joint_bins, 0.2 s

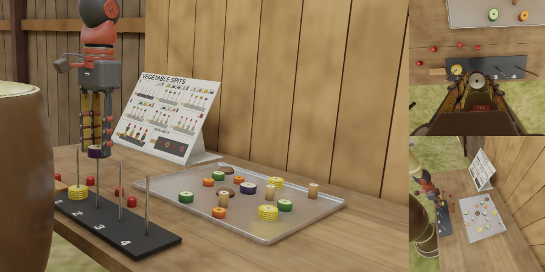R joints -2 -1 46 125 -1 10 3, 332 10 159, -1 0 -100, -1 -100 0, 43. Torso joints 375. Base. Camera -137 -728 372, 72 66 -21, 69 -73 5

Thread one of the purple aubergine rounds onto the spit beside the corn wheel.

128 137 135 121 127 118 129 65 128 128 128 128
